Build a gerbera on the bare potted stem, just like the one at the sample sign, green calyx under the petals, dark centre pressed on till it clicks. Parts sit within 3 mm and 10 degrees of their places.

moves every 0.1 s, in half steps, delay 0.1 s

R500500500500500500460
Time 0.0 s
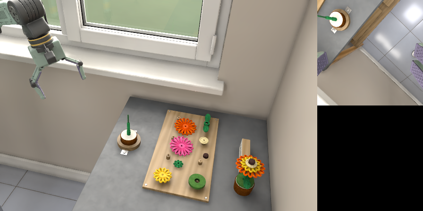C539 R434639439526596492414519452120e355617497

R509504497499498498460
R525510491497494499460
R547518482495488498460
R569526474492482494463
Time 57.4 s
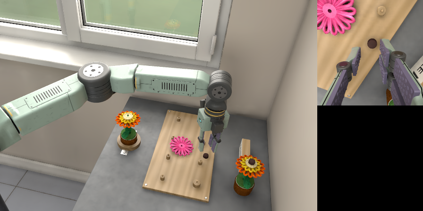C539 R550687428499600499597501525030e460632436

hold
hold
R500510500
R500522500
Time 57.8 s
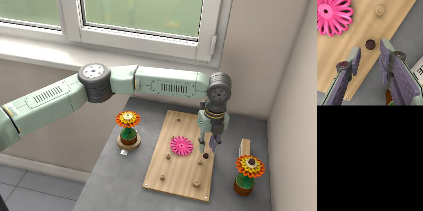C539 R550688428500600500597500525030e460632437

R500530500
R500530500
R500526500
R501522502
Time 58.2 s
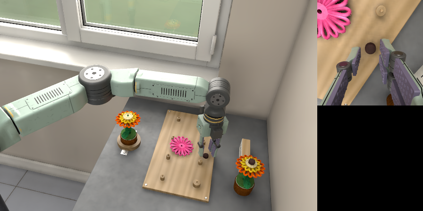C539 R550693428500600500597500525030e460635437

hold
R500504500
hold
R500500500500500500479
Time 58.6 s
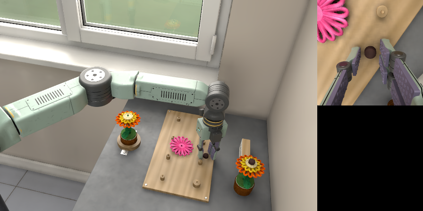C539 R550696428500600500597500525030e460636437

hold
hold
hold
hold
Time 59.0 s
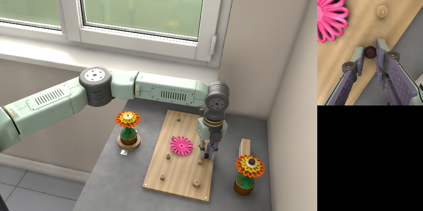C539 R550696428500600500597500525017e460636437

hold
hold
hold
R498482501
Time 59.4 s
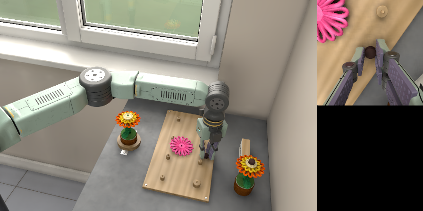C539 R550696428500600500597500525017e460636437

R492464503
R475448507
R451444511500502500500
R428446517
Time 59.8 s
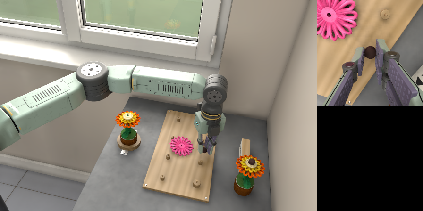C539 R546688429501600500597499525017e458633440

R411452523499502503500
R401458526499504503500e415484566
R399458525e412482558
R399458525499504503500e410478551
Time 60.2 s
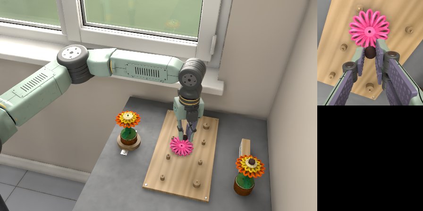C539 R528678433501600501597499523017e442627453

R400458524e415480542
R400458524499502503500e411482537
R399458525498504501500
R400458524
